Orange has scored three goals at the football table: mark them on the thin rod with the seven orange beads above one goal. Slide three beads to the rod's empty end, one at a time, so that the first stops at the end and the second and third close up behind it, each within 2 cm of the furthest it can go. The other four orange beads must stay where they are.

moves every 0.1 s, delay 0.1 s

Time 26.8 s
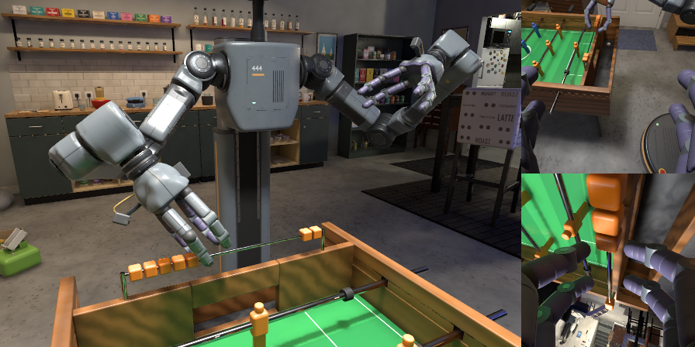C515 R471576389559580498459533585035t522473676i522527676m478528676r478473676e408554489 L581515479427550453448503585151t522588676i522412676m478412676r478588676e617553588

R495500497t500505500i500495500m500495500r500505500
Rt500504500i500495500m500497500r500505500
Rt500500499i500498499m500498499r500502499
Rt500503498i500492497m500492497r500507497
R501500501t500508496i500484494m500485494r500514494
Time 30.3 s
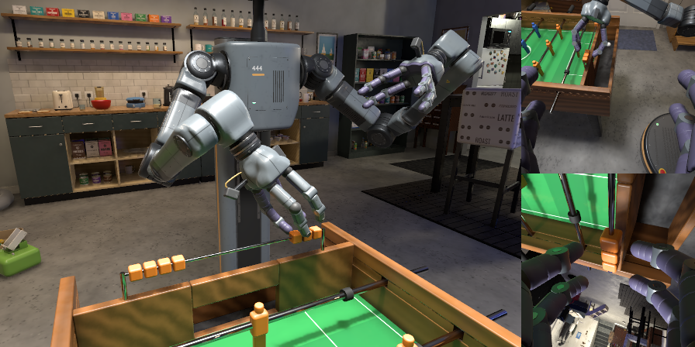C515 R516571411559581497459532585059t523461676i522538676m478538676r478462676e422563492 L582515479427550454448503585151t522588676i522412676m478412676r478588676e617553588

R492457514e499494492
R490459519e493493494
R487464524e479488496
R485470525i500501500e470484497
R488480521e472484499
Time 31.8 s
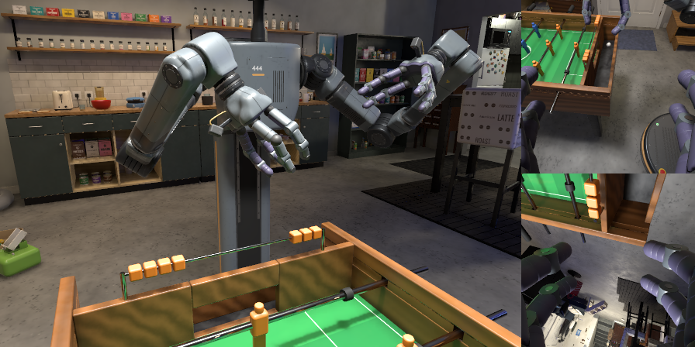C515 R508545426559581497459532585079t523451676i522549676m478549676r478451676e410554489 L582515479427550453448503585151t522588676i522412676m478412676r478588676e617553588

hold
hold
hold
hold
hold
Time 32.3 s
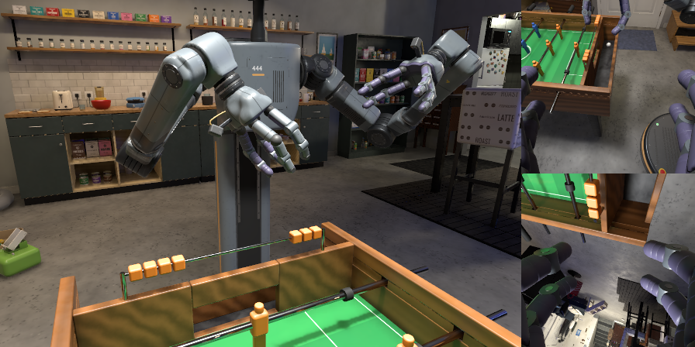C515 R508545426559581497459532585079t523451676i522549676m478549676r478451676e410554489 L582515479427550453448503585151t522588676i522412676m478412676r478588676e617553588

done
